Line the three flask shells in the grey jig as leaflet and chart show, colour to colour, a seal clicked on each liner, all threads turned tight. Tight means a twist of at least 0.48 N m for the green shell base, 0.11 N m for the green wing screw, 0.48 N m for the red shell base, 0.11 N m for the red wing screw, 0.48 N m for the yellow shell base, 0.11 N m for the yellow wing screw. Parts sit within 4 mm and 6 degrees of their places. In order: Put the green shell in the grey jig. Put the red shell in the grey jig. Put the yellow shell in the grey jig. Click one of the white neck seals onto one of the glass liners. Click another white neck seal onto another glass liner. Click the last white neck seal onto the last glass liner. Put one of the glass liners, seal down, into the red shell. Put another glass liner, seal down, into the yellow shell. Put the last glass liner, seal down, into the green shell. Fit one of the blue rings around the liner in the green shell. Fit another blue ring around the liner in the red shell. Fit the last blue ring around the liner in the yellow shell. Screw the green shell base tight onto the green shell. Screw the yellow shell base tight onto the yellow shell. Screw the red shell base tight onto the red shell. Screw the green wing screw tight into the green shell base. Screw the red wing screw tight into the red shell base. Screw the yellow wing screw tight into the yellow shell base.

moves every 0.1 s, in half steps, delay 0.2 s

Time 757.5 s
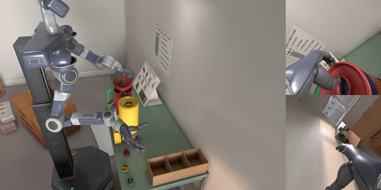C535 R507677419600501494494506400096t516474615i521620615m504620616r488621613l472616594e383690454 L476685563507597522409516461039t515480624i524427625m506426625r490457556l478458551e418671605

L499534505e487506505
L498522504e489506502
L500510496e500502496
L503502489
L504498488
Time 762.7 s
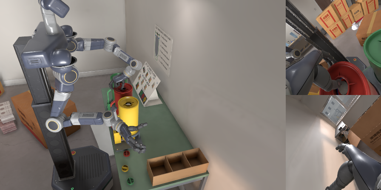C535 R508677419600501494494506400096t516474615i521620615m504620616r488621613l472616594e383690454 L455698556487599499598513517054t516488624i524419626m506418625r490458558l478459553e438635610

L497460499t500519500i500480500m500480500r500500503l501502504e507454503
L496472500t500520499i500479499m500482500r500500502
Lr500500502l501501503
Lr500500502
Lr500500502
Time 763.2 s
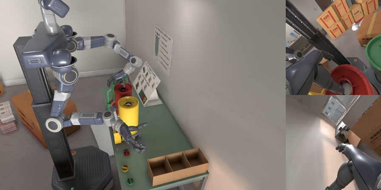C535 R507677419600501494494506400096t516474615i521620615m504620616r488621613l472616594e383690454 L455692556487599499598513517096t515509624i524396625m506396626r490459563l478461558e439628610

Lr500501501
Lr500501501
L496500500
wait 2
L498500501
Lt500502499i500496498m500499499
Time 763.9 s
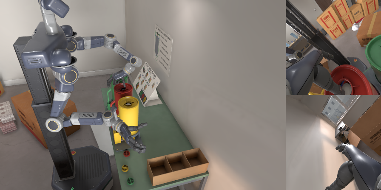C535 R508677419600501494494506400096t516474615i521620615m504620616r488621613l472616594e383690454 L455692556487599499598513517096t515512623i524396625m506394626r490460566l479461559e439629611

Lt500509497i499489495m500494497r500501506l500501503
Lt499516491i498480488m499487492r498485535l500500519
Lt501520486i498478485m498480486r496446548l496473543
Lt500517487i499483486m498485489r497417532l490432535
Li499491491m499488490r500430508l490419507
Lt500503496r501458490l494442485
